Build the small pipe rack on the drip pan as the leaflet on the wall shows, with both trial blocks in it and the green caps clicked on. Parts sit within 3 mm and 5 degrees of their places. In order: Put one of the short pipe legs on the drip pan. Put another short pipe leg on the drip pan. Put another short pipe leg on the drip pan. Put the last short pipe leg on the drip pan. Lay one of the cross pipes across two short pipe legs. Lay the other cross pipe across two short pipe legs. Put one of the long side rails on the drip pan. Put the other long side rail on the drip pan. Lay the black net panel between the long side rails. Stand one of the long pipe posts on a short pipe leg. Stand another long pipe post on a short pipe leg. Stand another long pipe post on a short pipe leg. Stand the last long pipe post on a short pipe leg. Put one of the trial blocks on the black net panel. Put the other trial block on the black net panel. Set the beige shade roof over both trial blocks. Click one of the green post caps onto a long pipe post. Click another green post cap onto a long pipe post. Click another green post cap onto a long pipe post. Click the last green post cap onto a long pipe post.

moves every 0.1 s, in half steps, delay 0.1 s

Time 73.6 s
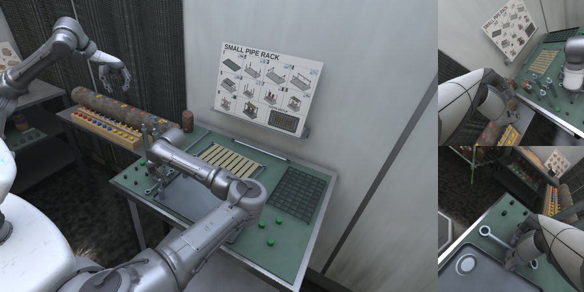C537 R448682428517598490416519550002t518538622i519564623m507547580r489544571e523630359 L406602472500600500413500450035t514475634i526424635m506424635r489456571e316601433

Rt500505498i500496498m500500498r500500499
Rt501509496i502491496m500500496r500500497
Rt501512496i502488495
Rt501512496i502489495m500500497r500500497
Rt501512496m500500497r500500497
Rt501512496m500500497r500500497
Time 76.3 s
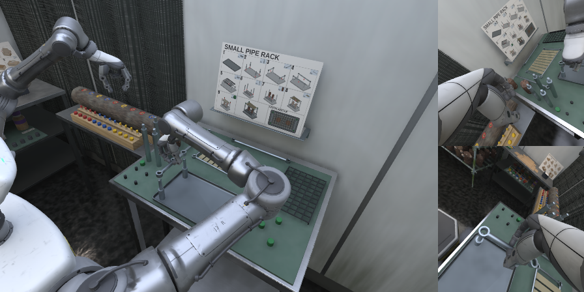C537 R463653423517598489417520552000t518540622i519563623m507549568r489547560e532612350 L405602472500600500413500450035t514475634i526424635m506424635r489456571e316601433

R501532496t501512495
R499540496t501512495
R498544498t501511496
R500546498t501511496
R501538496t501511496
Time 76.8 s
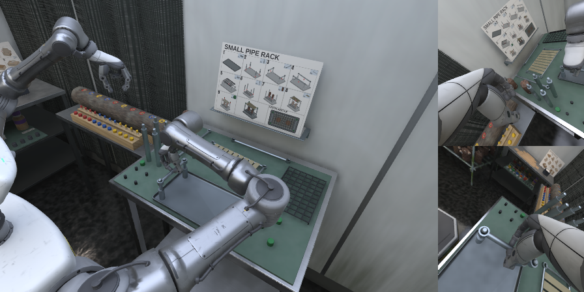C537 R463663423517598488418520553000t518540622i519563623m507549568r489547560e532618350 L406602472500600500413500450035t514475634i526424635m506424635r489456571e316601433

R501524496t501512495
R501512496t501512495
R500506498t501512495
Rt501511496
Rt501511496
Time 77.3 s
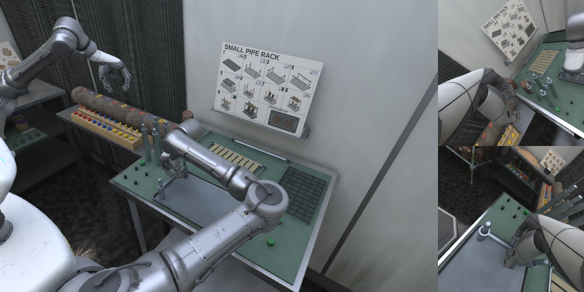C537 R463669423517598489417520553000t518540622i519563623m507549568r489547560e532622350 L405602472500600500413500450035t514475634i526424635m506424635r489456571e315601433

Rt501512496
Rt501512496
Rt501512496
Rt500506498i501495498
Rt500500499i500499500
Rt500499500i500501500
hold
R501500496t500499500i500501500
Ri500501500
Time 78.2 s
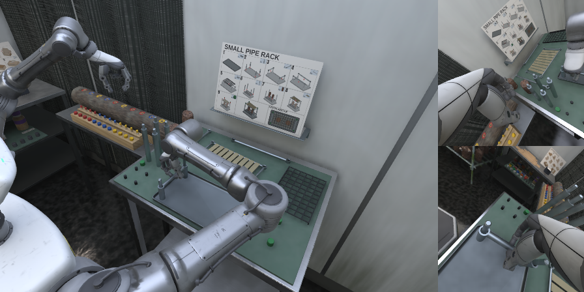C537 R463669423517598489417520553003t517537622i519564623m507549568r489547560e532622350 L406602472500600500413500450035t514475634i526424635m506424635r489456571e316601433

Rt499496500i499504500
Ri499504500
Rm500500501r500500501
Rt500498500m500499506r500498505
Rm500498508r500497507
Rm500498508r500497507
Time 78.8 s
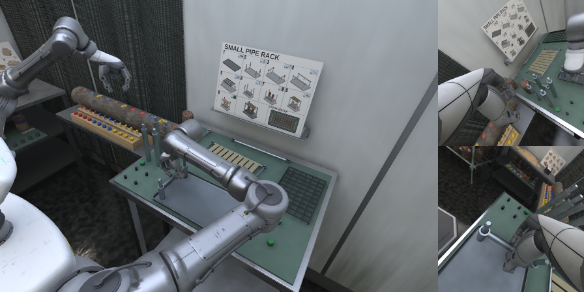C537 R463669423517598489417520553009t517533622i518569623m507548569r489546562e532622350 L406602472500600500413500450035t514475634i526424635m506424635r489456571e316601433

R500496498m500500506r500499506
Ri500500501m499500504
R501484496r500500503
R501464496m500500502
R508452494500504502500
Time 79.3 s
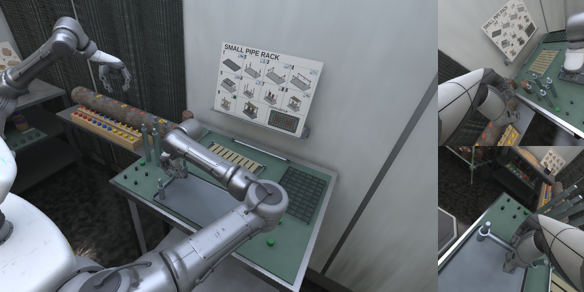C537 R463668423517598489417520553009t517533622i518569624m507546579r489543571e532621350 L406602472500600500413500450035t514475634i526424635m506424635r489456571e316601433

R519454488500508502500
R541454481502514502500e526474465
R564446472503524503500e540468443
R580442463505530503500e545468428
R585440460505530505500
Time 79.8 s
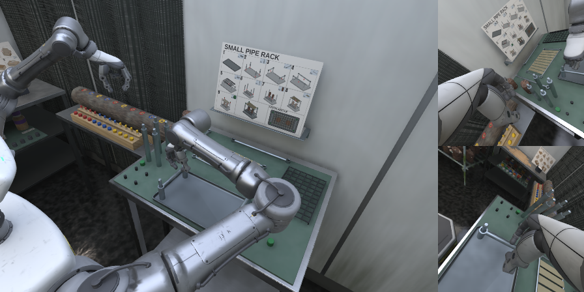C537 R471655419514598488424518562009t517533622i518569624m507547580r489543571e538614342 L406602472500600500413500450035t514475634i526424635m506424635r489456571e315601433

R585440462503530505500
R583440461503532503500
R583440461503532503500
R585440462503532503500
R585440462505532503500
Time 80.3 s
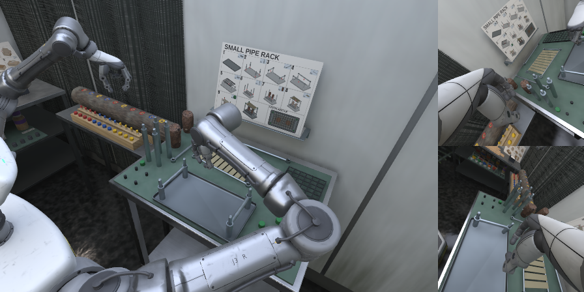C537 R494639409506599490445512582009t517533622i518569624m507547580r489543571e548606320 L406602472500600500413500450035t514475634i526424635m506424635r489456571e316602433

R585440460506532501500
R583440459504532501500e508468430
R583440461504532501500
R583440461506530501500
R583442461506530501500
